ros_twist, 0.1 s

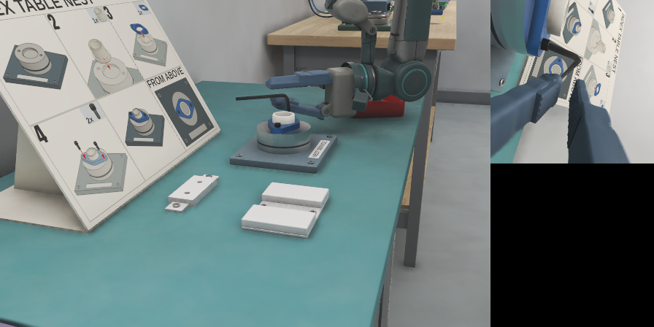R 620 135 94, 53 85 0, 0 0 100, 14. Camera 19 829 297, 65 -67 -35, -72 -69 -2

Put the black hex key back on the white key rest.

twist: {linear: {x: 0.011, y: 0.076, z: -0.003}, angular: {x: 0.08, y: 0.04, z: 0.05}}
gripper: {position: 0.014}
